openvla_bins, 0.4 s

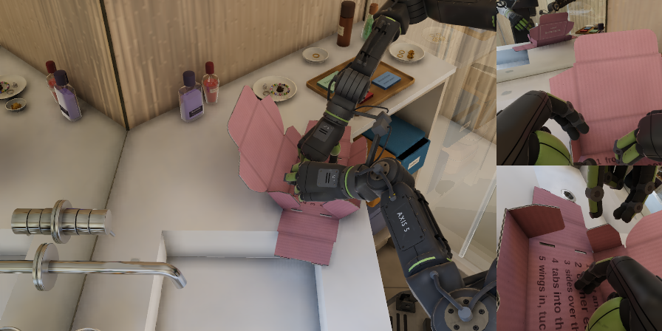R 166 27 1216, 0 74 68, -71 48 -52, 68, tips 16 3 125, 22 86 125, 6 88 125, -10 41 64, -22 39 58. L 125 32 1084, -9 20 98, 98 18 6, 30, tips 15 -24 125, 24 -69 126, 7 -69 125, -10 -40 66, -21 -39 59. Base. Camera 1715, 0 -73 -68

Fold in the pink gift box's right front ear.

127 98 105 125 133 134 189 127 127 128 129 129 127 128 129 128 128 127 129 129 128 129 131 121 133 107 153 153 100 128 131 128 128 125 128 128 125 128 128 128 128 128 128 128 128 128 128
